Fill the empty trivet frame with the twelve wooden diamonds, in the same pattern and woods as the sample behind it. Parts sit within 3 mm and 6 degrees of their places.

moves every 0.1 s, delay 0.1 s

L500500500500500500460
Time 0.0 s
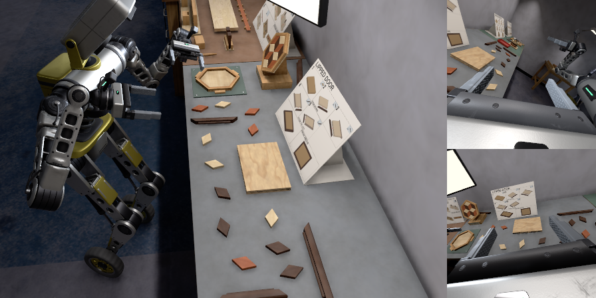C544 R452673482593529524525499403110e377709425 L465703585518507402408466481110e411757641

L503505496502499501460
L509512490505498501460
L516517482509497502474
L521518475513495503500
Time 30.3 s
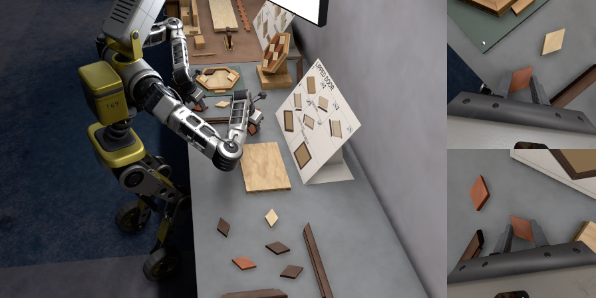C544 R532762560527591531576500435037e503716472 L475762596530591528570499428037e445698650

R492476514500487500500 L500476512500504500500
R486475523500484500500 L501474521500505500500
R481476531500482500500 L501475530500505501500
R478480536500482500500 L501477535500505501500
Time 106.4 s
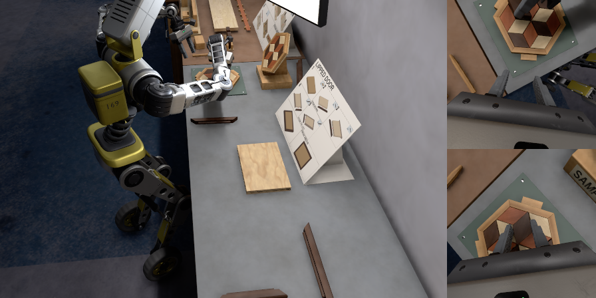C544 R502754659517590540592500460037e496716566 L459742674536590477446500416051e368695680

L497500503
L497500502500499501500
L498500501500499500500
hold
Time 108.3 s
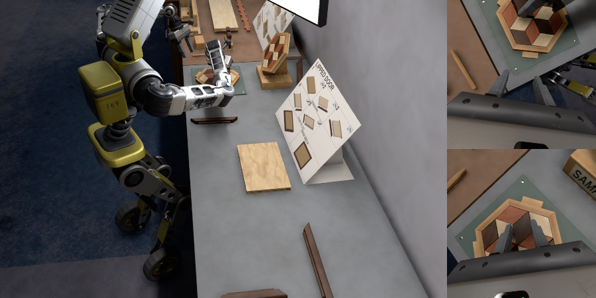C544 R501757658520586546592500460037e498720561 L458742675537590478448500414051e366695679

R501504500494500502500
R500502500497500501510
R500501500499500501506
hold
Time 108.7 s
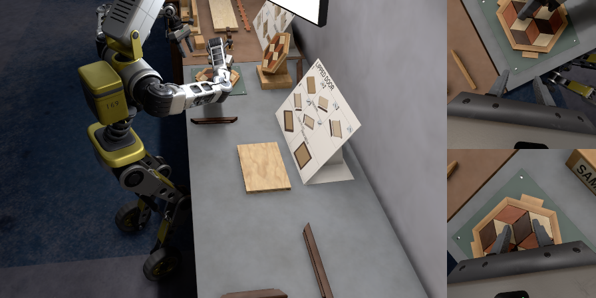C544 R502758658518590540592500460045e496717565 L458742675537590478448500414051e366695679

hold
hold
hold
R500491500500500500508 L500500500500500501540
R499482498500500500540 L500500500500500501540
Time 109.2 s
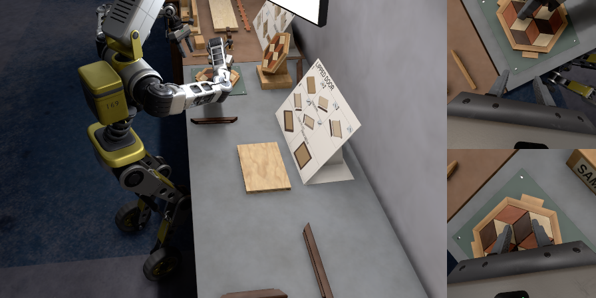C544 R502758658517590540592500460043e496717565 L458742675536591478448500414056e366695679

R495474492500500500540 L500500500500500500538
R491469486500500500529
R486468479e510496492
R483471475
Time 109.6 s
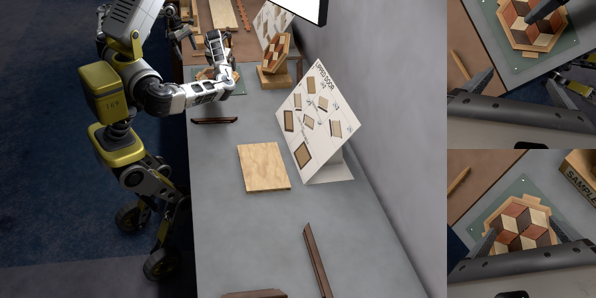C544 R498746654517590540592500460110e499714563 L458742675536591478448500414110e366695679

R482477473
R483481474
R485487479
R489492484
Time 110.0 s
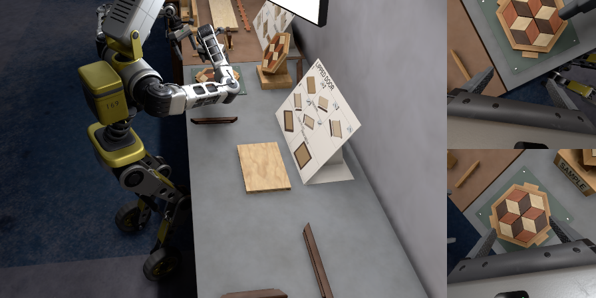C544 R491736643518590540592500460110e503713558 L458742675536591478448500414110e366695679

R494496491
R497499496
R499500499499500500500
hold
